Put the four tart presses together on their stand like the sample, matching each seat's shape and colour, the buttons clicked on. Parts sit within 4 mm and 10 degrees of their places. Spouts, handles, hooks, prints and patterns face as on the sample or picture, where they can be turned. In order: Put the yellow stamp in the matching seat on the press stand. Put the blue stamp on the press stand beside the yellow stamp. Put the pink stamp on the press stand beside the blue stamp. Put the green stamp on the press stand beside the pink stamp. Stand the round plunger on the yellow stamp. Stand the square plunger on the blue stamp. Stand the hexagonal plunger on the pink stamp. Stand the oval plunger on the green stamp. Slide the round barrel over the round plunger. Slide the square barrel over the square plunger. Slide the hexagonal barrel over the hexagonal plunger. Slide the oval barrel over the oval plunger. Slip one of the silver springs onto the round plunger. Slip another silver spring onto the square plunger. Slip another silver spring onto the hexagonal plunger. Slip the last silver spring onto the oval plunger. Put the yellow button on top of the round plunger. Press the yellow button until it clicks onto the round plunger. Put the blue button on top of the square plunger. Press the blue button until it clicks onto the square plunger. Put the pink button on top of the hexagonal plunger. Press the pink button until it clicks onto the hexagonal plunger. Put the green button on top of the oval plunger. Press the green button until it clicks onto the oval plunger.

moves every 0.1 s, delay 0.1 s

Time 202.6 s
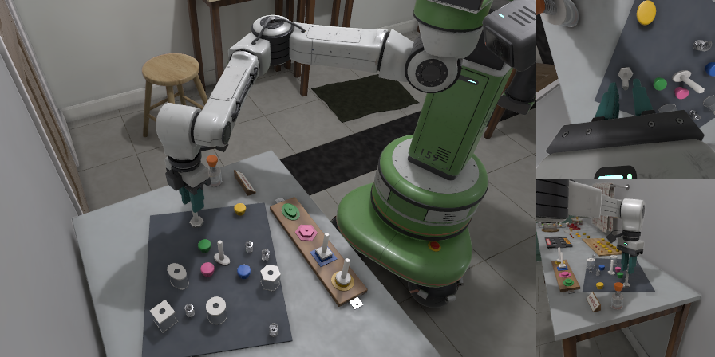C544 R458685413500600500572500431027e504616486

R500511500500500500481
R500505500
R500503501
hold
R500500500
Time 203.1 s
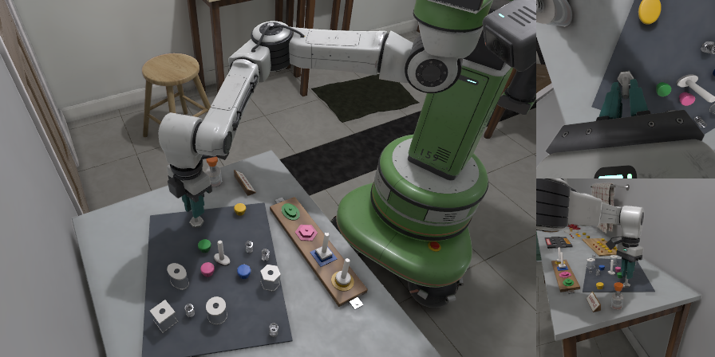C544 R458688414500600500572500431014e504618486

hold
hold
R500499500500500500497
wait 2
R500493500
R502485500e499489503
R512476499500502500500e501483506
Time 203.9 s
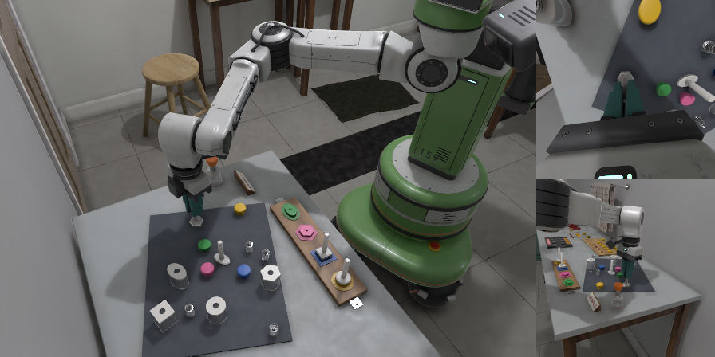C544 R458687414500600500572500431010e504618486

R524471497500503500500
R536473495500503500500
R546482494500504500500
R552489493500504500500e504489510
R553494494500504499500
